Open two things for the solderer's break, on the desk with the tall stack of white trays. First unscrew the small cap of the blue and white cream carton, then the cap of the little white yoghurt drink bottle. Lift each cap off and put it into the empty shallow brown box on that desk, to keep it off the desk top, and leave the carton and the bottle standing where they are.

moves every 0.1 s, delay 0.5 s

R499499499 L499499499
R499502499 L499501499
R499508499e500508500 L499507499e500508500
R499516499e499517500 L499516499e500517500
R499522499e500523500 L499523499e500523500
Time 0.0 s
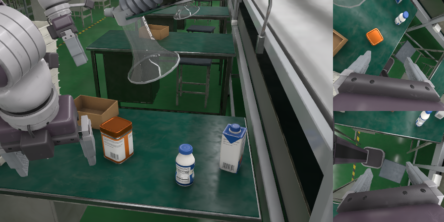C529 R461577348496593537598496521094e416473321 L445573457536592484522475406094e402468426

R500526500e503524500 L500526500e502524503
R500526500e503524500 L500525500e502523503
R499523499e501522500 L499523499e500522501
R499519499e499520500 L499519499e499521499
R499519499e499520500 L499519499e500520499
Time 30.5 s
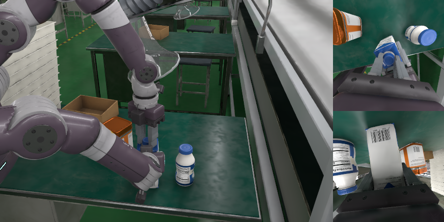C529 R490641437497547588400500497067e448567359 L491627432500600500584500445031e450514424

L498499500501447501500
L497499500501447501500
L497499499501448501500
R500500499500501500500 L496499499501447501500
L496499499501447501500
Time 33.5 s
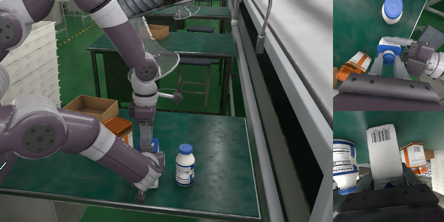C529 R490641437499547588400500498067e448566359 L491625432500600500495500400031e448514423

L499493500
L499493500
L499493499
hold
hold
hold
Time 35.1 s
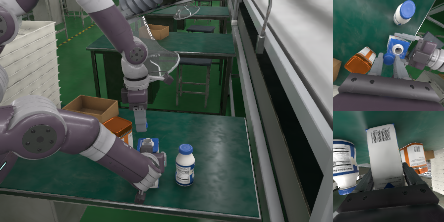C529 R490641437498547588400500498089e448566359 L485616442506600501507500400031e440507426

R499494477 L467505544502482498500
R500493470 L467507544502482498500
R499493467 L466510543502483498500
R499492465 L466513543502483499500
R498492466 L466516542501484500500
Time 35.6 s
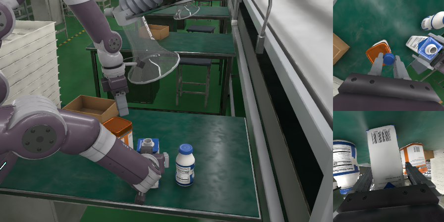C529 R490641434499546589400500499090e449565357 L466617468512599504540499408031e427504439

R499493468 L467518541501484499500
R499494474 L468521540501485499500
R499496481 L468524540501487499500
R499497490 L469526540501488499500
L471526540502488499500
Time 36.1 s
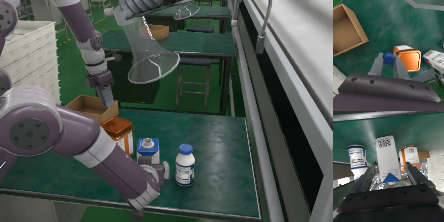C529 R490638419499546589400500499090e451558350 L451622489514599510564499423031e422507450

L473526542503489499500
L474525543505491498500
L476525544506492498500
L477525543507492499500
L479526539507493499500
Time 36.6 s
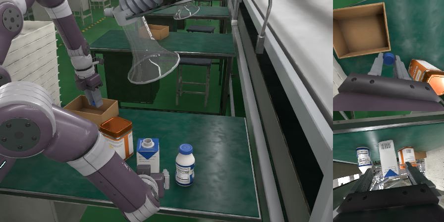C529 R491636409499546589400500499090e452554343 L435634511513598513581497441031e415518467

L483526532506494499500
L489522519
L494517508
L497509501501499500500
hold
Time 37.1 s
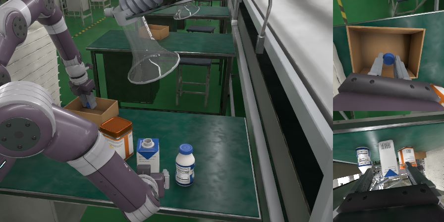C529 R490636409499547588400500498090e452554343 L422648534513597523589499455031e408534480

L499499499500500500500
hold
L500500499
hold
L499501499
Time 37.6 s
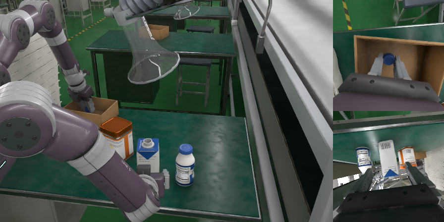C529 R491636409499547588400500498090e452554343 L418657541512595527591500459031e405545486

L499503499
L499505499
L499505499
L499505499
L499505499
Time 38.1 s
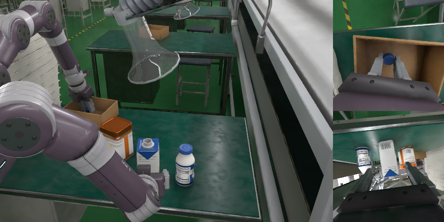C529 R491636409499547588400500498090e452554343 L418657541512596527591500459031e405546486

L499505499
L499504499
L499499499
hold
hold
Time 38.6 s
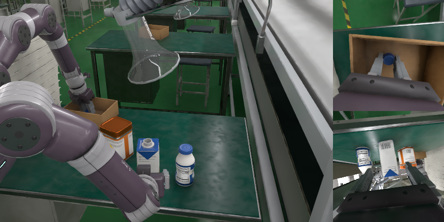C529 R491636409499547588400500498090e452554343 L418661541512596527591500459031e405549486

hold
hold
hold
L499498499
L499497499500500500510
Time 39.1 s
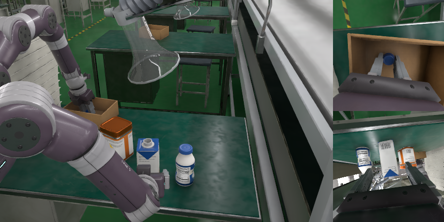C529 R491636409499547588400500498090e452554343 L418661541512596527591500459031e405549486

L499497499500500500509
hold
hold
hold
hold
L499491498
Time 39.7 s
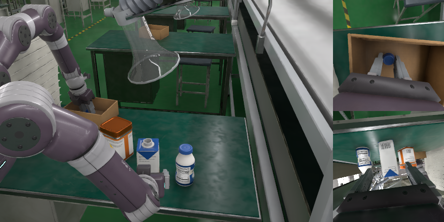C529 R491636409499547588400500498090e452554343 L418660541512596527591500459041e405548486

L498481497
L498468495501503501500
L498461492503507502500
L500463487506516506500
L502472481508524511500
L505478479509529513500
